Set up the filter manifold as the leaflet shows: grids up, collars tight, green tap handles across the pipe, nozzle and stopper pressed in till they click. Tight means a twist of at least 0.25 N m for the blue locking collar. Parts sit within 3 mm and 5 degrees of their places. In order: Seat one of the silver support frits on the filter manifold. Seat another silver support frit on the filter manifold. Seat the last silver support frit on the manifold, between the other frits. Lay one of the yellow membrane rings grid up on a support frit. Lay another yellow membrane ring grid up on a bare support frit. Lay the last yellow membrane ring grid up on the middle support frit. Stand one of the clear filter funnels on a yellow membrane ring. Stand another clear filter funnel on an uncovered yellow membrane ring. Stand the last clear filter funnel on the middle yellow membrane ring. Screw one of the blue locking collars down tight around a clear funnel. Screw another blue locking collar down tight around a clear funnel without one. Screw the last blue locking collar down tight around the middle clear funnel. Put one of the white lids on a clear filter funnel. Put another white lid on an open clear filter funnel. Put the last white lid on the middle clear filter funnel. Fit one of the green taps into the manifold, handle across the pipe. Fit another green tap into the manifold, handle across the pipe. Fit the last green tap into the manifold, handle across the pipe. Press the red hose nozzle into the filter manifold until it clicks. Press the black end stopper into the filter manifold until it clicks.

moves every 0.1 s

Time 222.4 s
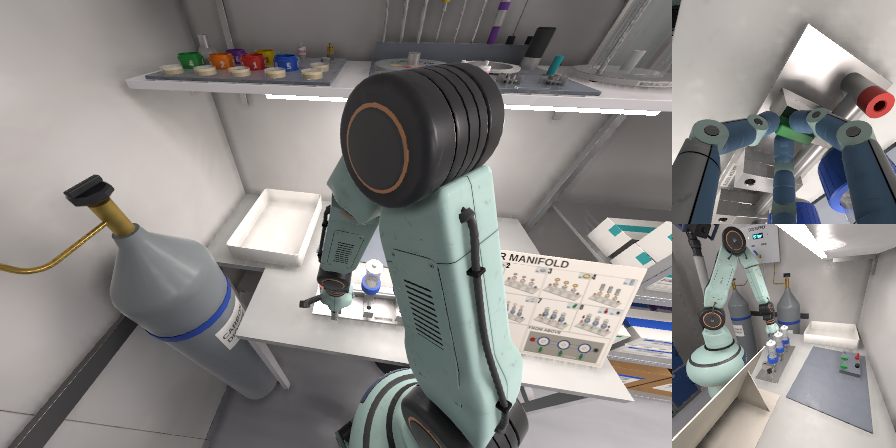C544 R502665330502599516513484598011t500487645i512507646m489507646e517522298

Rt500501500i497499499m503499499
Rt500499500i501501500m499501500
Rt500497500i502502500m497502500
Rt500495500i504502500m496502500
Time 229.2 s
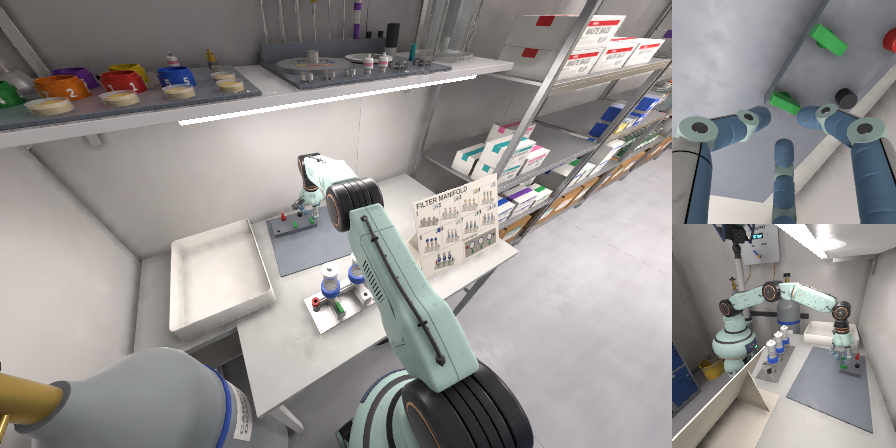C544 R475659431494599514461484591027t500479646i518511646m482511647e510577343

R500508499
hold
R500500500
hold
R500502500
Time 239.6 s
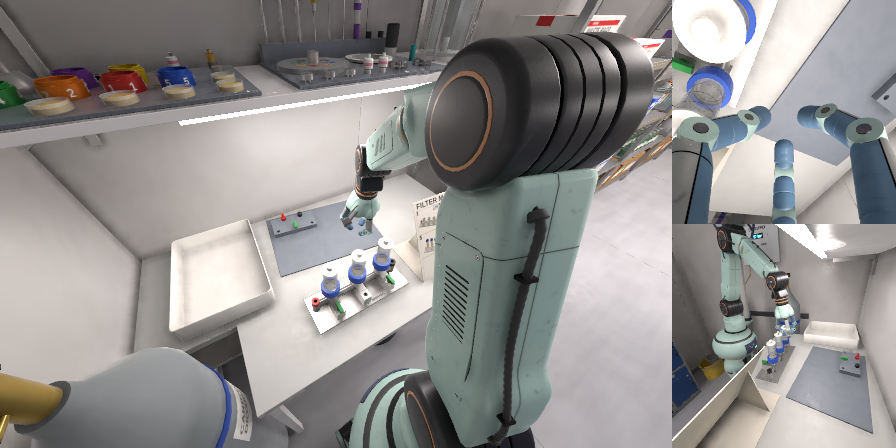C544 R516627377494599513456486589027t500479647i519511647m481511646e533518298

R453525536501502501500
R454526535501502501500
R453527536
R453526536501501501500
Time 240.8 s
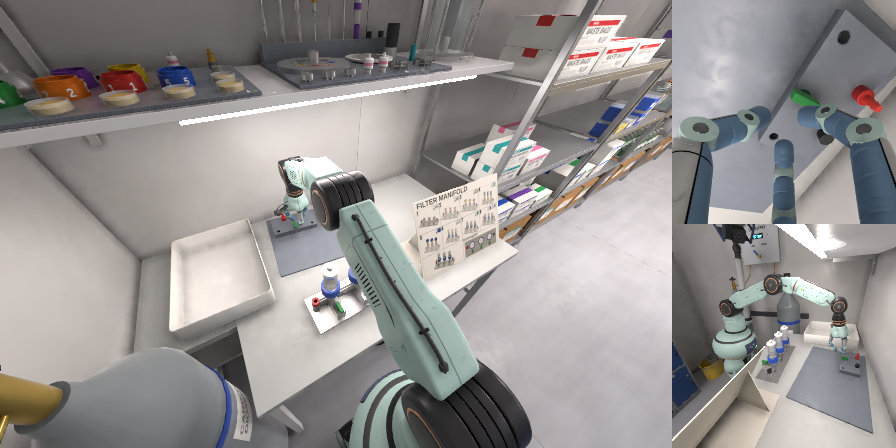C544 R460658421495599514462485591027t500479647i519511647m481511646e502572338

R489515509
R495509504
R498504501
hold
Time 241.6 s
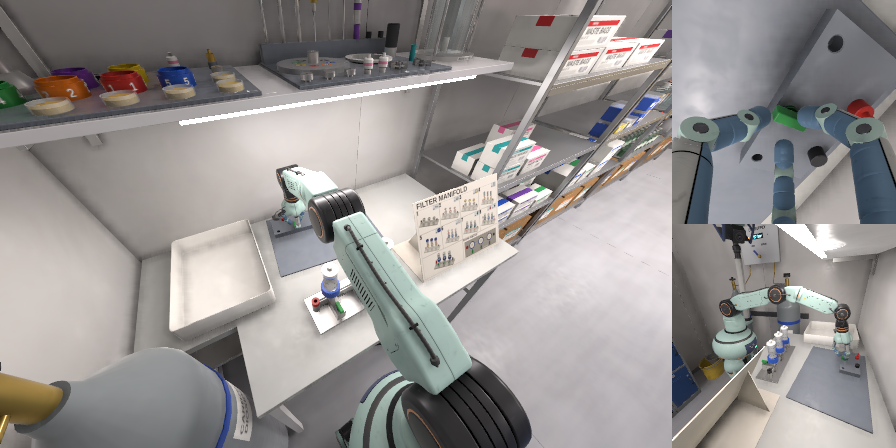C544 R457667423494599514462484591027t500479647i519511647m481511646e500582340

R500515501
R500508500
R500503500
hold
hold
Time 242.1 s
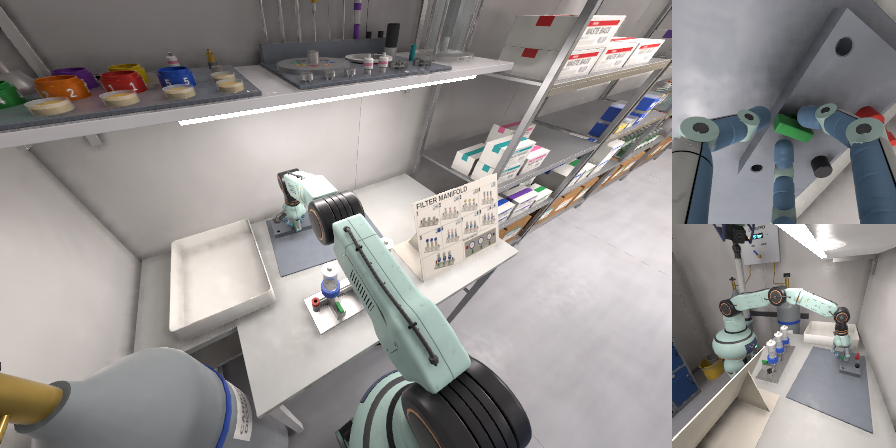C544 R457670424494599514462484591027t500479647i519511647m481511646e500584341

Rt500505500i495497500m503498501
hold
Rt500505500i495497500m504498501
Rt500504500i496498500m505497500
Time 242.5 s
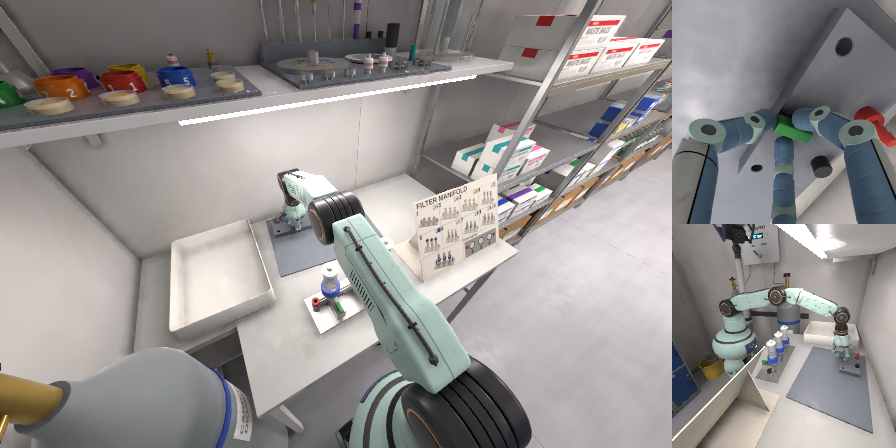C544 R457669424494599514462484591018t500484647i514508647m484509647e500584341

Rt500503499i496498498m504498498
Rt500506497i492495496m508495496
R500499500t500506497i492495496m507496496
R500490500
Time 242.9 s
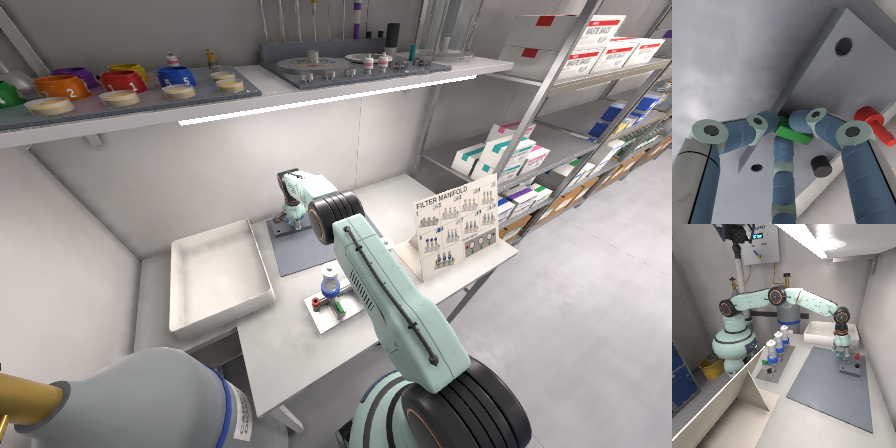C544 R457669423494599514462484591012t500486646i512507646m487507646e500584341

R501479499
R506468493t500505498
R512459486
R522459473t500506498i493496496m507497497
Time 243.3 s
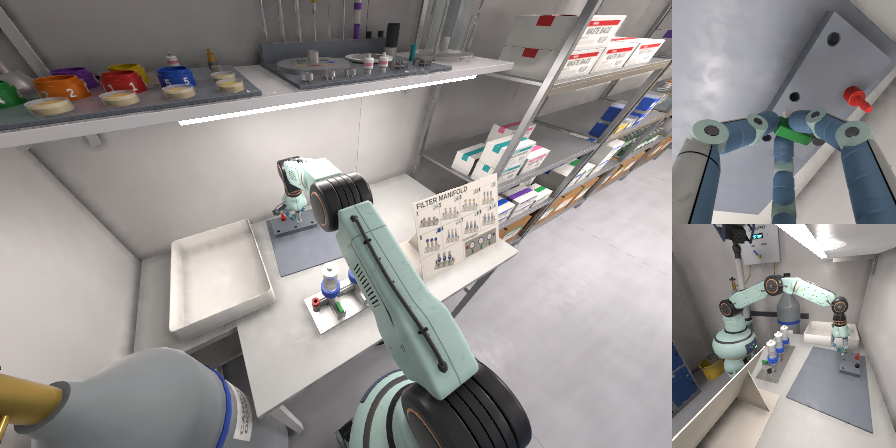C544 R461654419493599515462484591012t500486646i512507646m487507646e503571337

R531464462t500506497i491495495m508496496
R536469456499499499500t500507497
R537472455499498499500i490494494m509495495
R536473455
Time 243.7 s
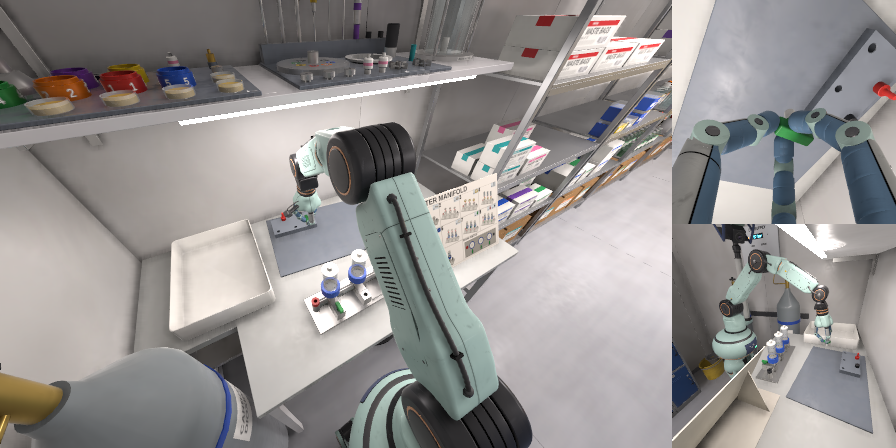C544 R477641400493599515460483590011t500487646i511507646m488507646e512542323

R536473455499499500500
R536473456499498500500i491494495
R537472455499498499500
R538472455498498499500
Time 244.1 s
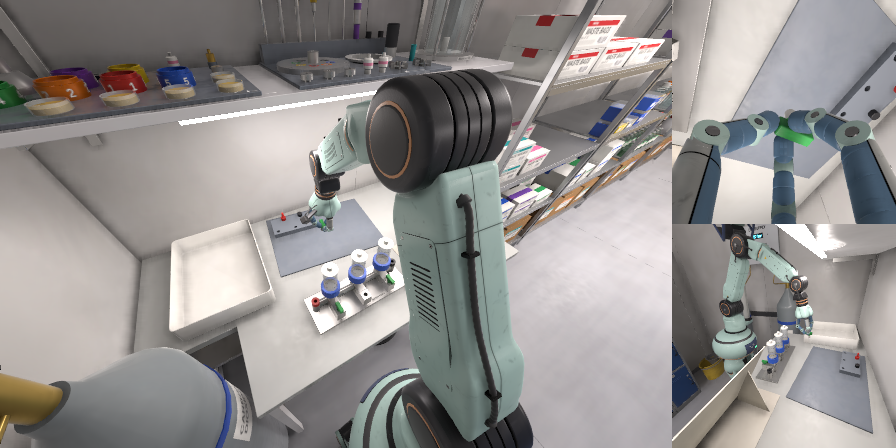C544 R492629380493599515458483589011t500487646i511506646m488507645e523524305

R537473456498498499500
R537474455499498499500
R538476454499498499500
R538480454499498499500
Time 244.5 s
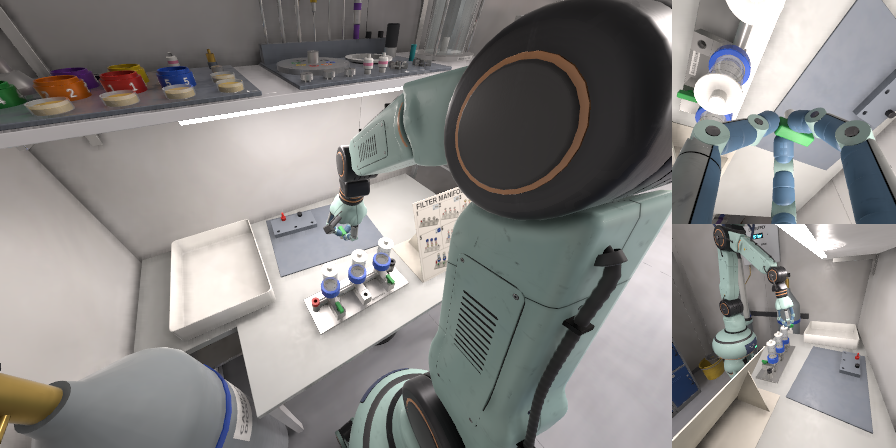C544 R509619360492599515455483588011t500487646i511506646m488507645e534513283

R538486454499498499500
R536499457
R531514463499498500500t500507496i490496495
R523534473
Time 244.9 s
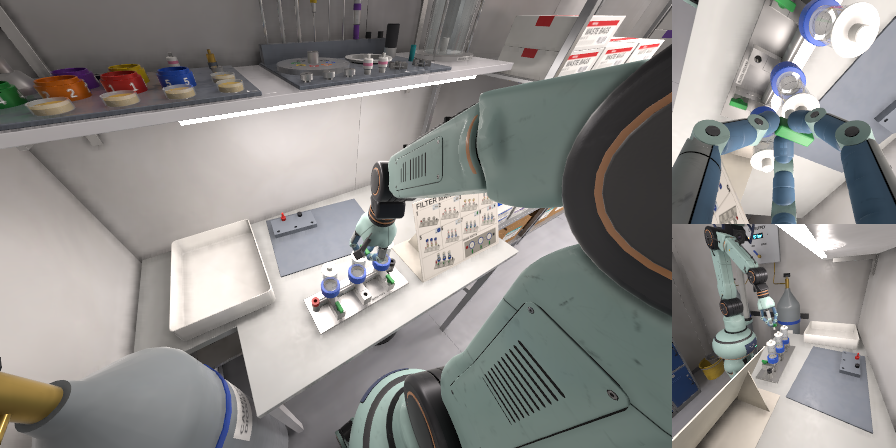C544 R523621343491599515453483586011t500487646i511506646m488507645e540510265

R516551482499499499500
R508559492499499499500
R503559498499499499500
R501551499500499499500
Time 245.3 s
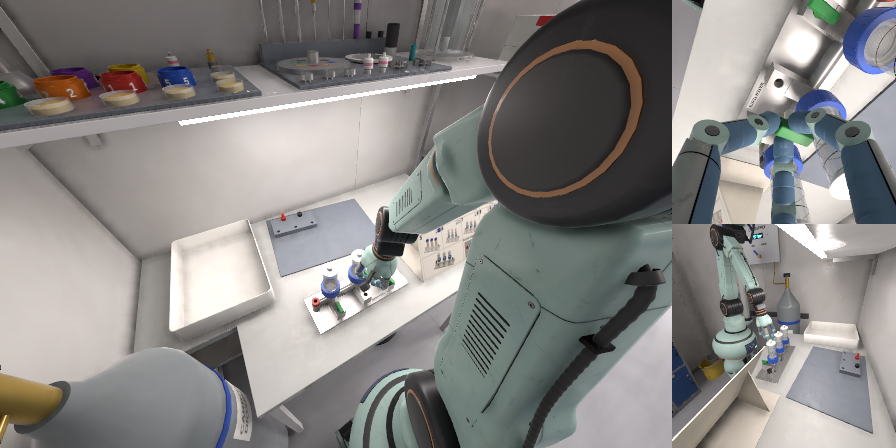C544 R526646339492599513451485586010t500488645i511507646m488507645e538512280

R500542499
R500530500
R501520500
R501510500
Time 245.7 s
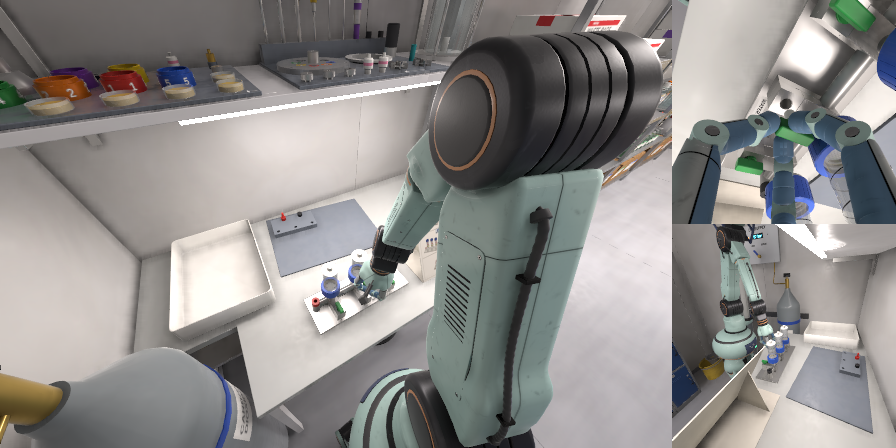C544 R526658339492599513451485586010t500488645i511507646m488507645e535517295

R500502500
hold
hold
hold
R500502500
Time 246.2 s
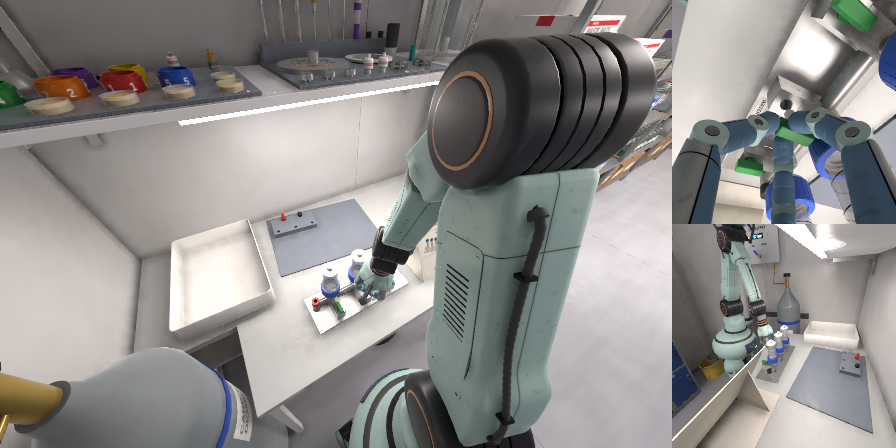C544 R526658339492599514451484586010t500488645i511507646m488507645e535517295

R500505499m509497496
R499506498
R500506499
R500505500
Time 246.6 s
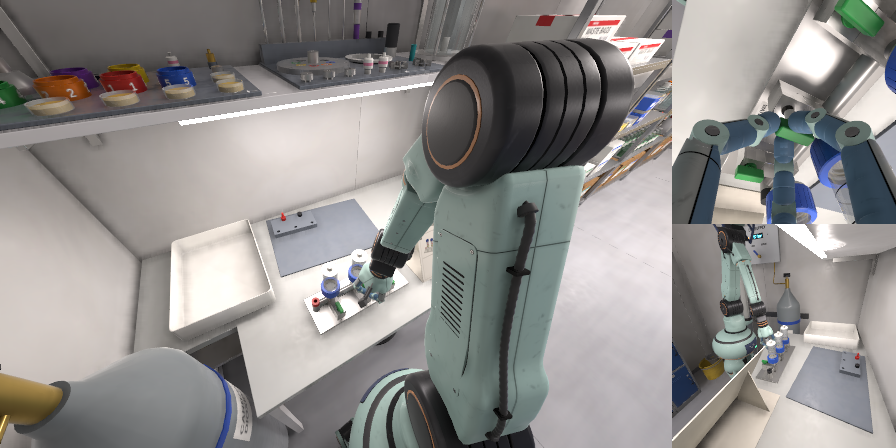C544 R526660339492599514451484586010t500488645i511507646m488507646e535518298

R500505500
R500506500
R500506500
R500505500
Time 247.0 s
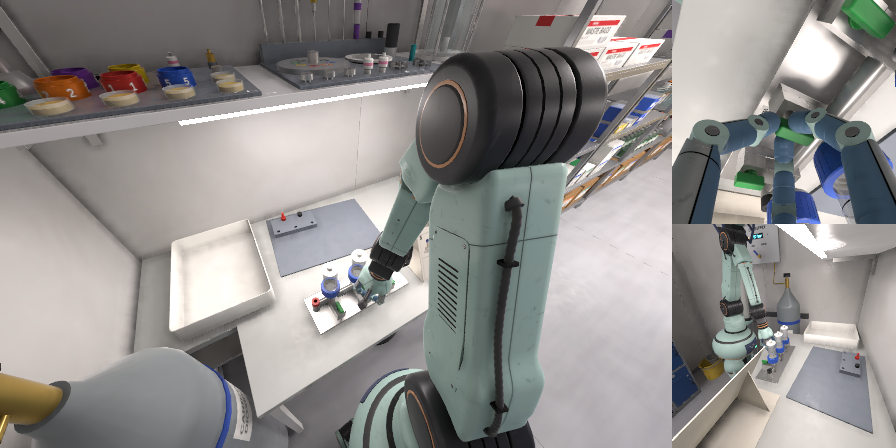C544 R526663339492599514451484586010t500488645i511507646m488507646e534519301

R500505500
R500506500
R501506500
R501504500
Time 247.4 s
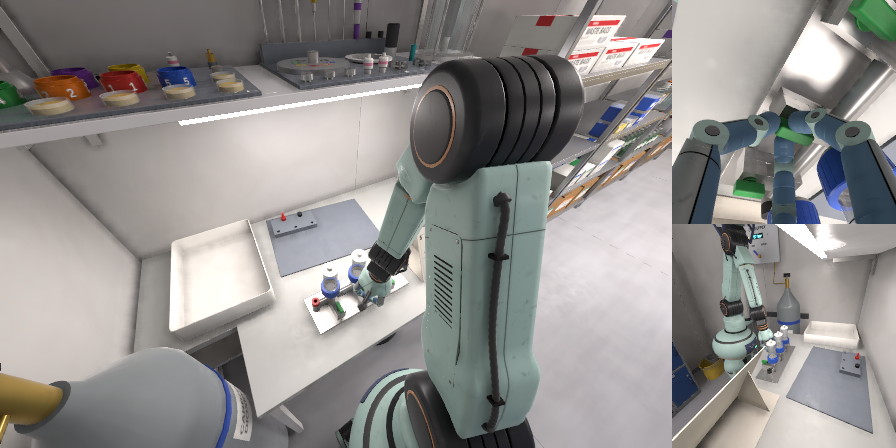C544 R526665339492599514451484586010t500488645i511507646m488507646e534521304

hold
hold
hold
Rt500503499i494498498m505498498
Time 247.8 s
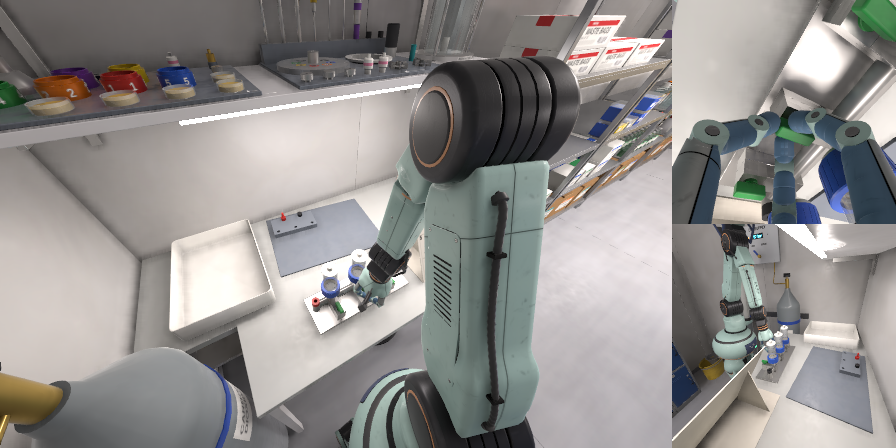C544 R526665339492599514451484586010t500488645i511507646m488507646e534521304

Rt500501500i499500500m501500500
Rt500498500i502501500m498501500
Rt500496500i503502500m496502500
Rt500490500i508505499m492505500
